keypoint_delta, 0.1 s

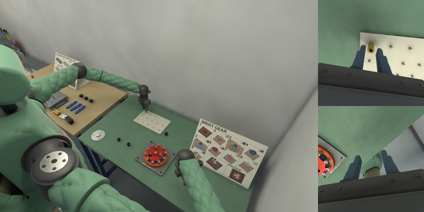R 103 976 483, 0 100 0, 41 0 -91, 48. L -152 1106 1196, 0 100 0, 75 0 -66, 26. Base. Camera 1159, -2 67 74, 100 3 0

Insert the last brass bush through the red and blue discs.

R500500500 L500507500501499501501499501 B500500500
